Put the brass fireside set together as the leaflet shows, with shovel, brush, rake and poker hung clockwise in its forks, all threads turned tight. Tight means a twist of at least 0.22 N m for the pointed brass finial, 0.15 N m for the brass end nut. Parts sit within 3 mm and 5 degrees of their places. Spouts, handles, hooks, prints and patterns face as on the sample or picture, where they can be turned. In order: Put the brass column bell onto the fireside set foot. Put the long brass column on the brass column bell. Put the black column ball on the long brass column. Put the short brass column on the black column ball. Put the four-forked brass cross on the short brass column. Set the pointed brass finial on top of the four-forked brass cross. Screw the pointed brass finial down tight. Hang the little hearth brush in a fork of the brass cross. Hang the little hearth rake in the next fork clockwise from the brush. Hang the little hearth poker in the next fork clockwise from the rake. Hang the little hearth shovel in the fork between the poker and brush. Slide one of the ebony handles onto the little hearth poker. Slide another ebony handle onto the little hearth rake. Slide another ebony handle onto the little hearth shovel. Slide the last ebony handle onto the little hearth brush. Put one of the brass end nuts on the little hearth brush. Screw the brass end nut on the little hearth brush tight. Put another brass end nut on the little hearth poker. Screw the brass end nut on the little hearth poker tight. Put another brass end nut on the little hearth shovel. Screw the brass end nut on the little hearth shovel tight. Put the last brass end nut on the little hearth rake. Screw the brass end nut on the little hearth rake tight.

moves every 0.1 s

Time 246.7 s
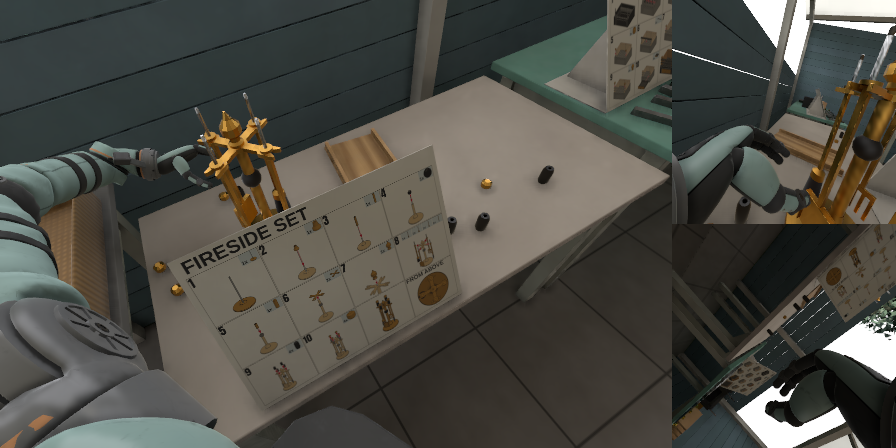C552 R643615251573501568432506573016t513525605i520554605m506553605e588593145 L426612377578550464453510412046t513490604i518432605m504432605e393562311 E532544

L499502510511504515500
L500503510511504515500
L500504510511505515500
L500504510511505515500
L501505510511505515500
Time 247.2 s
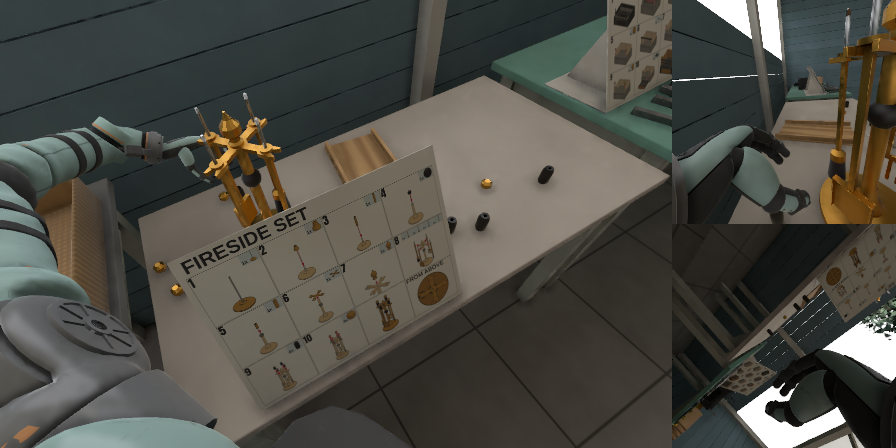C552 R643615251573501568432506573016t513525605i520554605m506553605e588593145 L425614383560574470443513419046t513490604i518432605m504432605e394558313 E532544

L501506509510505515500
L501506509510505515500
L501507508510506515500
L502508507510506515500
L502509507510506515500
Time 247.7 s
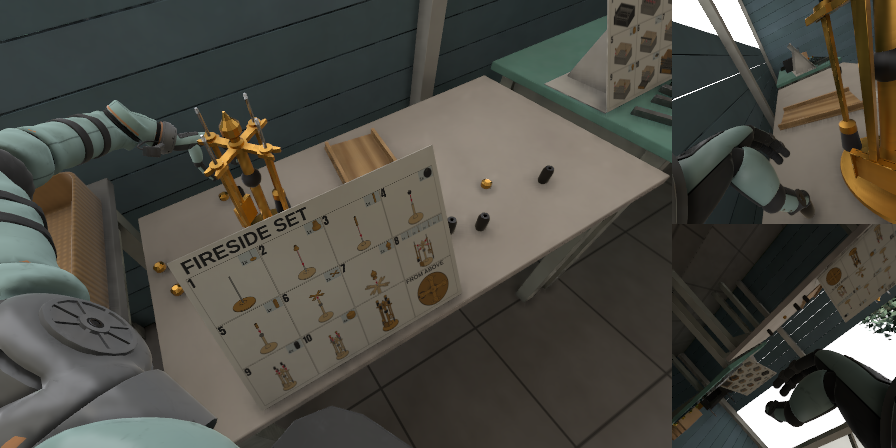C552 R643615251573501568432506573016t513525605i520554605m506553605e588593145 L425619389531594483431510429046t513490604i518432605m504432605e395554314 E532544

L503510506510507515500
L503511504509507515500
L502511503509507514500
L501510501508506511500
L501508500505504508500
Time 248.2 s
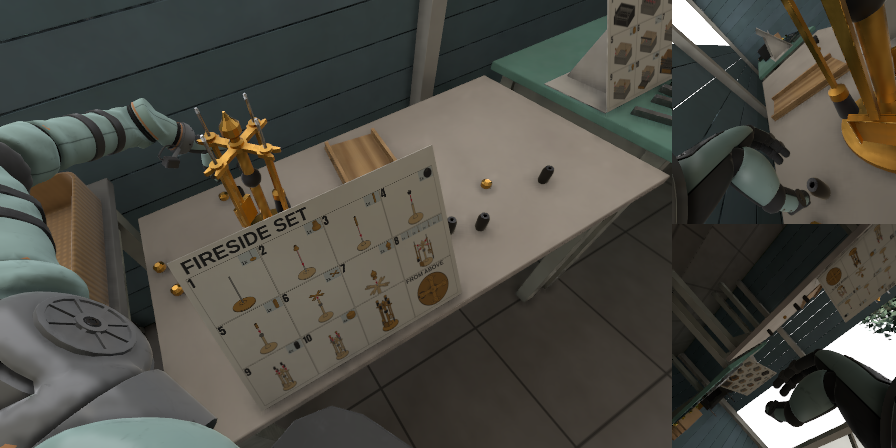C552 R643615251573501568432506573016t513525605i520554605m506553605e588593145 L426625392504600498420502439046t513490604i518432605m504432605e396552315 E532544

L500508500502502504500
L500507500501501501500
L500504499
L500502499
hold
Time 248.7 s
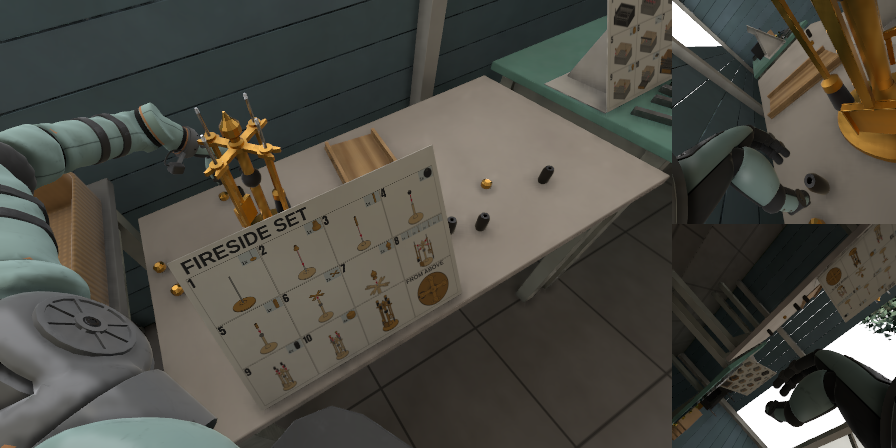C552 R643615251573501568432506573016t513525605i520554605m506553605e588593145 L426627392500600500419500441046t513490604i518432605m504432605e396553315 E532544

hold
L500510499t500496500i500503500m500503500
L499519499t500494500i500505500m500505500
L499523499m500505500
L500523499500500501500t500499500i500501500m500501500
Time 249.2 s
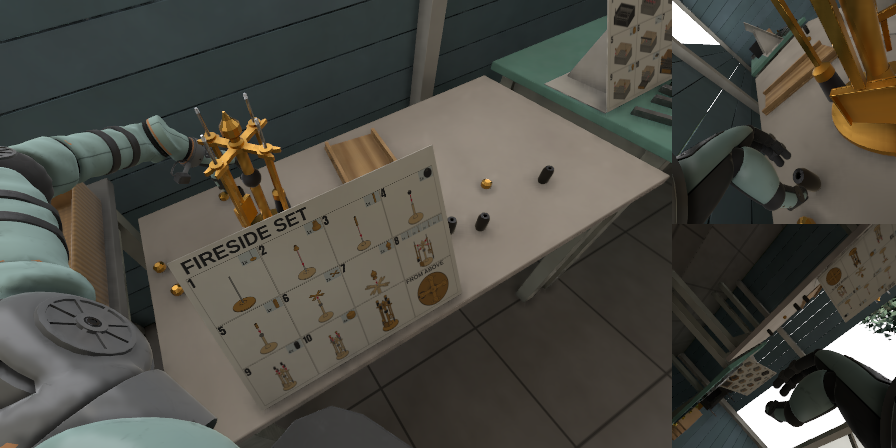C552 R643615251573501568432506573016t513525605i520554605m506553605e588593145 L426635392500600500419500441036t513485604i518436606m504436605e398558316 E532544

L500520499t500495500i500503500m500501500
L500517499t500499500m500502500
L500510499t500497500m500502500
L499503500t500492499i500506499m500504500
Lt499500500i499500500m500501500
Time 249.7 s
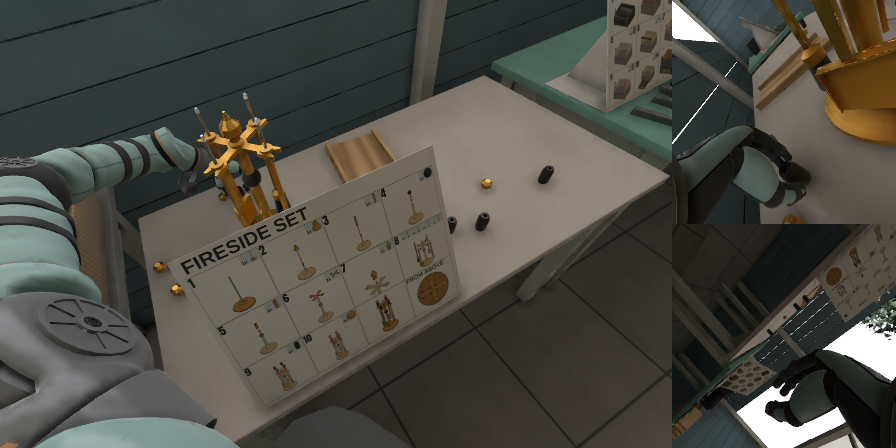C552 R643615251573501568432506573016t513525605i520554605m506553605e588593145 L426641392499600500419499441027t513480604i518441605m504439605e399563317 E532544

Lt500497500i500505500m500505500
Lt500497500i500504500m500505500
Lt500496500i500505500m500505500
Lt500496500i500505500m500505500
Lt500501500i500501500m500505500
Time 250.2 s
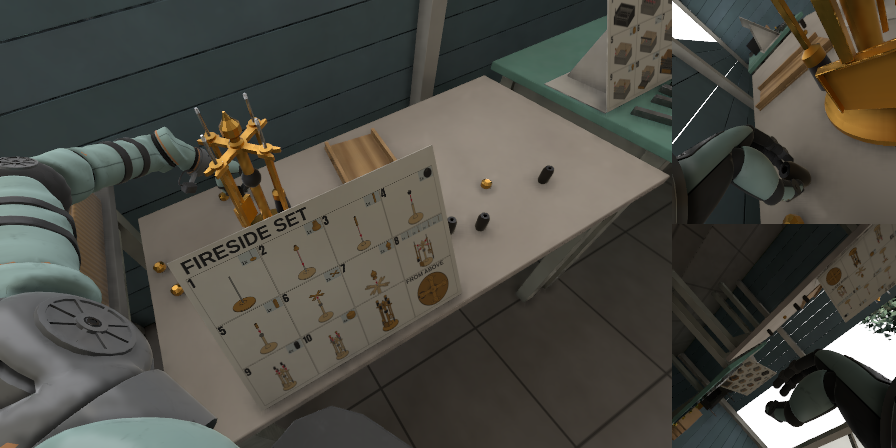C552 R643615251573501568432506573016t513525605i520554605m506553605e588593145 L426641392499600500419499441020t513477605i518445606m504446605e399563317 E532544

Lm500505500
Lt500499500i500502500m500500499
Lt501492498i500505499m500500499
Lt501487497i500508498m500501499
Lt500491498i500506498
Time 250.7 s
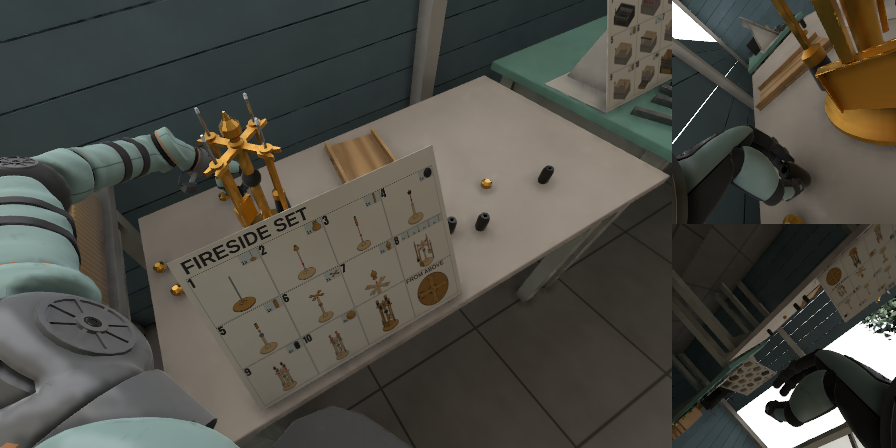C552 R643615251573501568432506573016t513525605i520554605m506553605e588593145 L426641392499600500419499441017t513476604i518446605m504446605e399563317 E532544

Lt500491498i499507498m500503499
hold
Lt501491498
hold
hold
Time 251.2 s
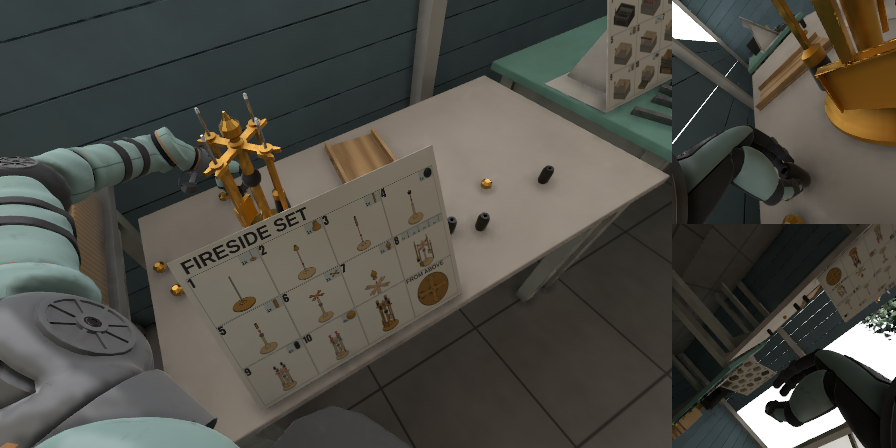C552 R643615251573501568432506573016t513525605i520554605m506553605e588593145 L426641392499600500419499441017t512476604i518447605m503447605e399563317 E532544

R500487500 L499489499502498498500
R500472501 L498477499504497496500
R500463500 L492471499508495493500
R500460500 L487469499511492490500
R499465501 L483469501513491489500t502490498i500507498
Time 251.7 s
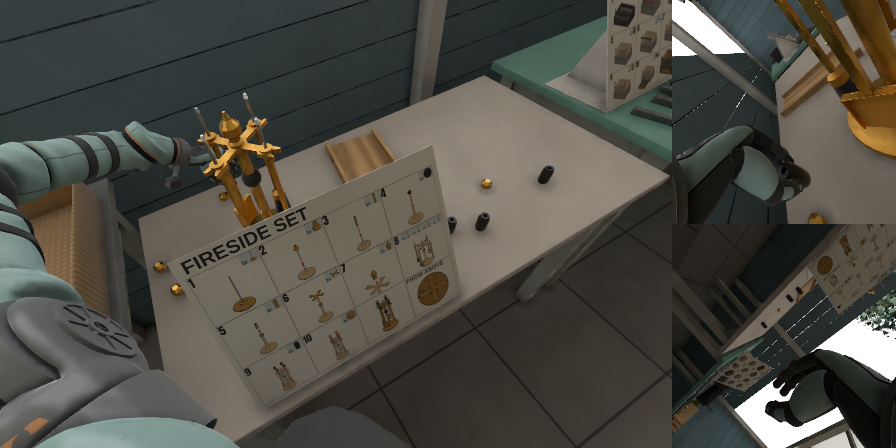C552 R643598252573502568432506573016t513525605i520554605m506553605e593583142 L422627392511598513427517434017t512476604i518447605m503447605e392555311 E532544

R500475501 L481470504513491489500t502488497i500508498m500504499
R500487500 L481469508513491489500t502487496i500509497
L482468511513491489500
L484466515513490489500
L487464519513490489500
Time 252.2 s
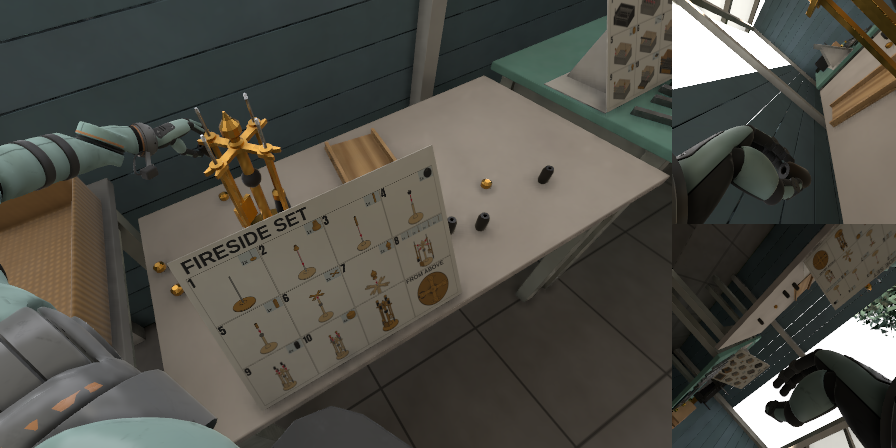C552 R643592252573501568432505573016t513525605i520554605m506553605e595578141 L414608399526588539445546431016t513476604i518447605m503447605e385552302 E532544

L492462523513489488500
L497460526513489488500
L503460529512490489500
L508459531511490490500
L513460532510490491500
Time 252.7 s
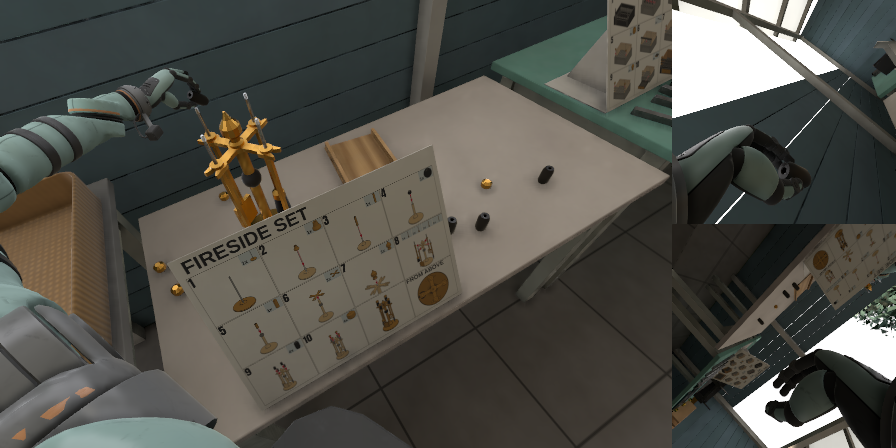C552 R643592252573501568432506573016t513525605i520554605m506553605e595578141 L415585416532572562470570435016t513476604i518447605m503447605e386557303 E532544

L516462531508490492500
L516468527506493495500
L514475521504496497500
L508486511
L502495503t501490498i499507498
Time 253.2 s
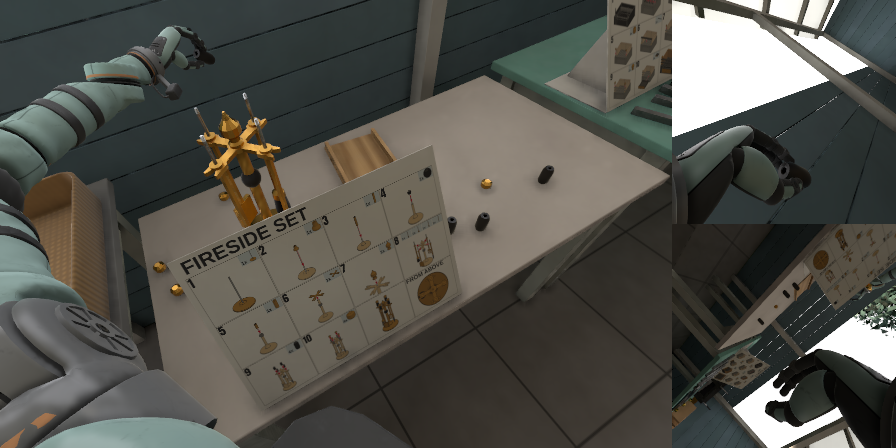C552 R643593252573501568432506573016t513525605i520554605m506553605e595578140 L422572427531565570481576438016t513476604i518447605m503447605e392556311 E532544

Lt501492498i499506498m500503499
hold
hold
B502496504
B504490511
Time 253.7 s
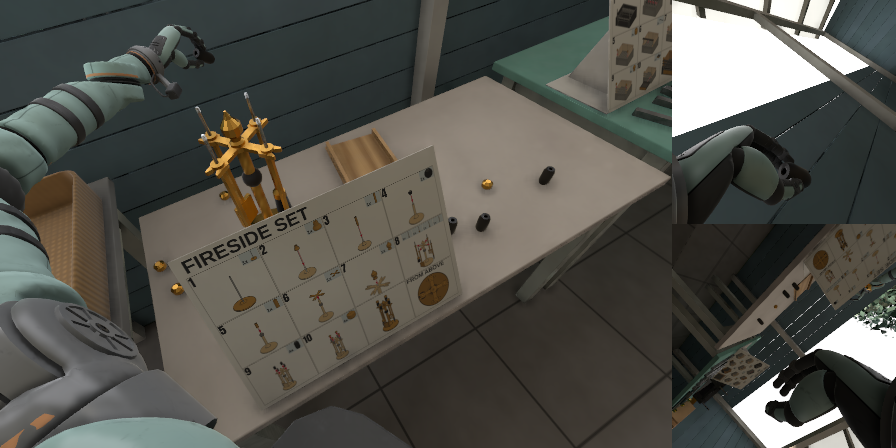C552 R643592252573501568432506573016t513525605i520554605m506553605e595579140 L422572427532564570481576438017t513477604i518447605m503447605e393556312 E532544

B507483519
B511477527
B515470534
B517464541
B520458548
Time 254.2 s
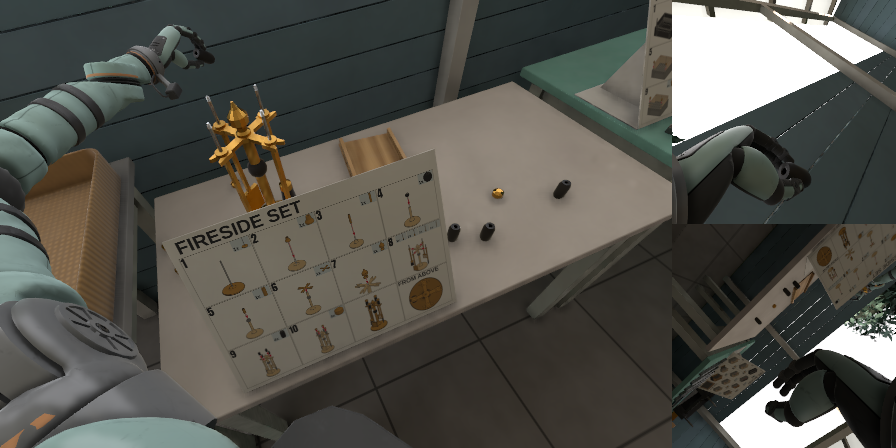C552 R643592252573501568432506573016t513525605i520554605m506553605e591578139 L422572427531565570481576438017t513477604i518447605m503447605e392556313 E532544

B523453554
B525449558
B527446563
B529443567
B531440569
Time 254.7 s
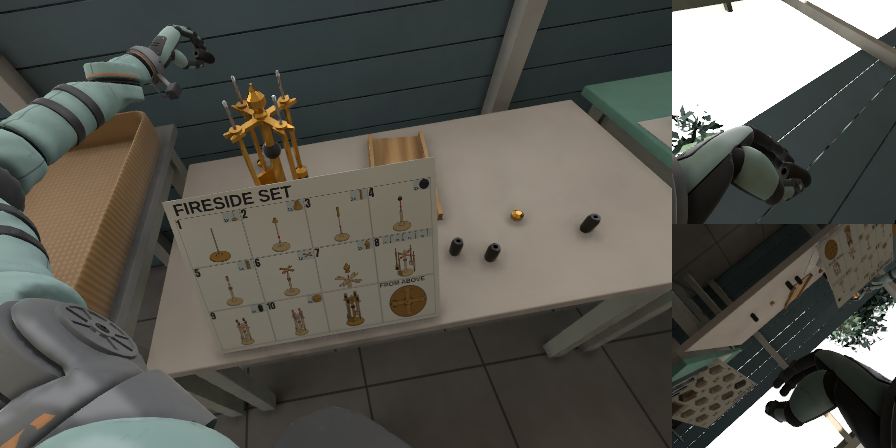C552 R643592252573501568432506573016t513525605i520554605m506553605e589579139 L422572427531564570481576438017t513477604i518447605m503447605e392557315 E532544

B532438572
B532437573
B532437573
B532438573
B532439572
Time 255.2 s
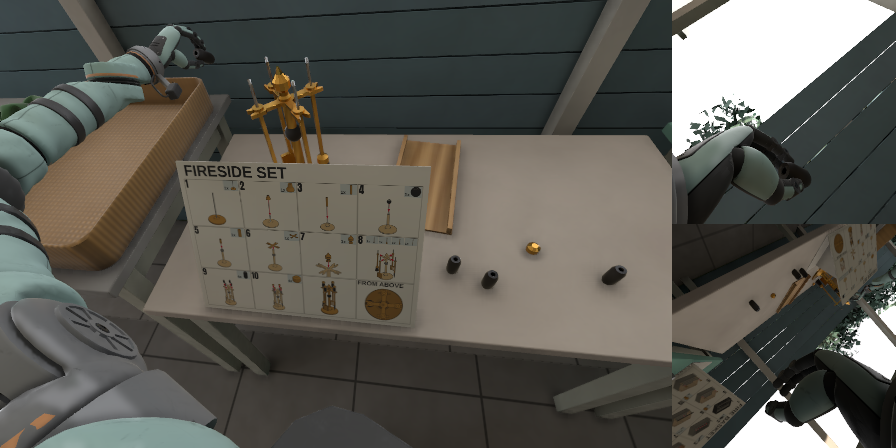C552 R643593252573501568432505573016t513525605i520554605m506553605e589579139 L422572427531564570481576438017t513477604i518447605m503447605e392557315 E532544

B531440569
B529443565
B527447561
B525451558
Lt500491498m501503499 B522456552
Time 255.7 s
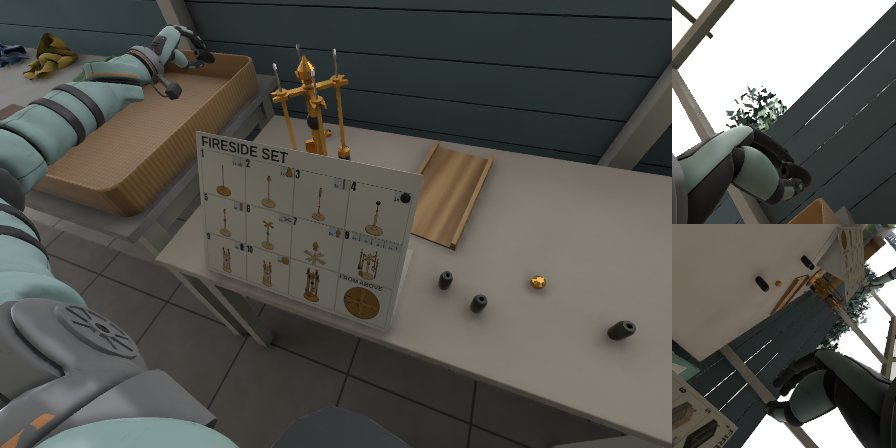C552 R643593252573501568432505573016t513525605i520554605m506553605e590579139 L422572427531565570481576438017t513477604i518447605m503447605e391556314 E532544

B519460546
B516466539
B513472532
B510478524
B507485517
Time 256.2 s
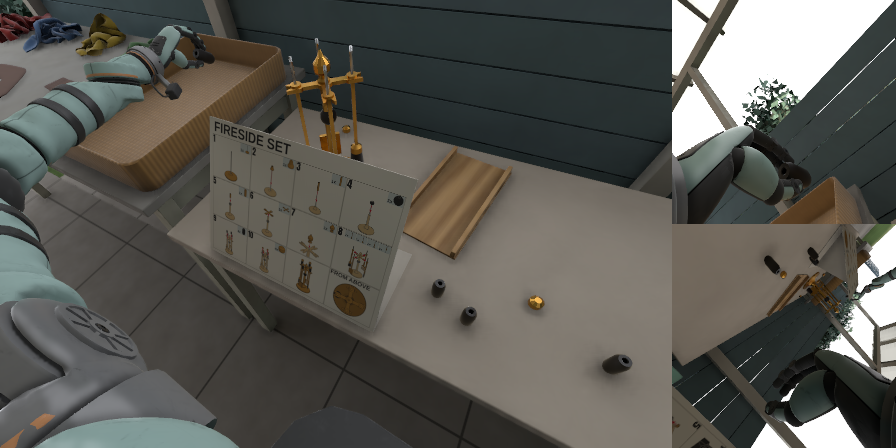C552 R643593252573502568432505573016t513525605i520554605m506553605e593578140 L422572427531565570481576438017t512477604i518447605m504447605e392556312 E532544

L498501499 B503493509
hold
hold
hold
hold
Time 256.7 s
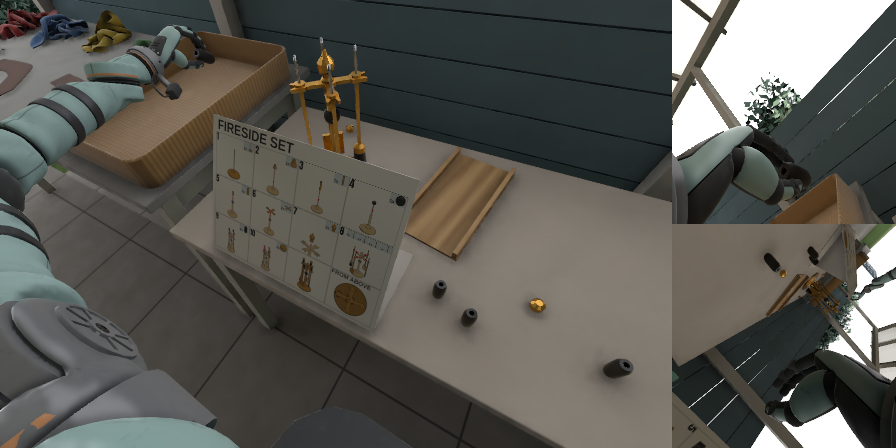C552 R643592252573501568432506573016t513525605i520554605m506553605e595578140 L422572427531564570481576438017t512477604i518447605m504447605e393556311 E532544

hold
hold
hold
L510490498497496499500
L523479497494492498500
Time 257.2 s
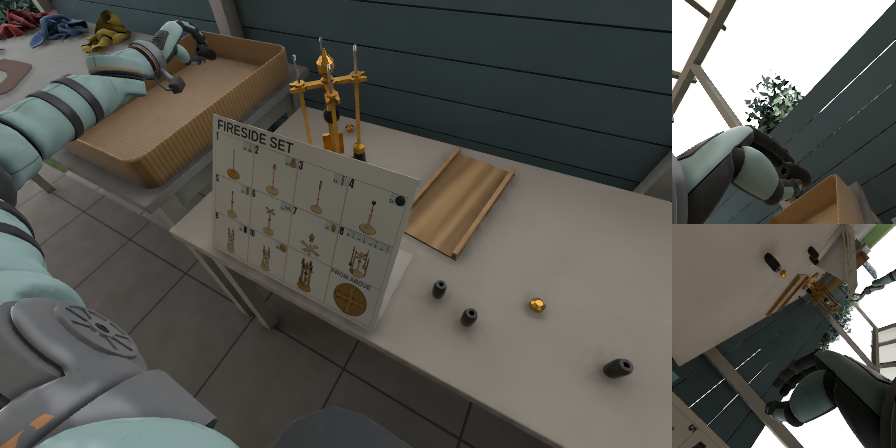C552 R643592252573501568432506573016t513525605i520554605m506553605e595578140 L424570427530566569483575436017t512477604i518447605m504447605e393554311 E532544

L532472495491490499500t502490497
L534469494489489499500t502488497i499507498m500504498e511450505
L533470491486488500500t502487496i499508497e512466506
L537474489484491501500e513483509
L541477487483494502500e517496516
